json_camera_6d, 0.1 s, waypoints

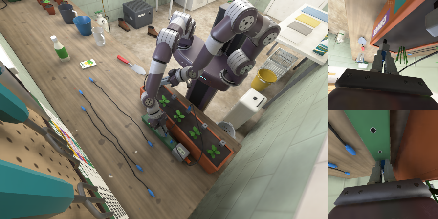R 1 131 818, 34 81 48, 71 -56 43, 12. L -6 -167 887, -71 9 70, -42 74 -53, 12. Base. Camera 1700, 10 -53 -84
{"right": {"position": [0.001, 0.131, 0.818], "rotation": [-0.616, -0.189, 0.764, 0.708, -0.558, 0.433], "gripper": 0.012}, "left": {"position": [-0.006, -0.167, 0.887], "rotation": [0.560, 0.668, 0.490, -0.422, 0.739, -0.525], "gripper": 0.012}, "base": [0.000, 0.000, 0.000]}

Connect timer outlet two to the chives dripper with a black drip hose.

{"right": {"position": [0.000, 0.131, 0.817], "rotation": [-0.617, -0.198, 0.761, 0.710, -0.557, 0.431], "gripper": 0.000}, "left": {"position": [-0.006, -0.168, 0.886], "rotation": [0.564, 0.664, 0.491, -0.416, 0.742, -0.525], "gripper": 0.000}, "base": [0.000, 0.000, -0.001]}
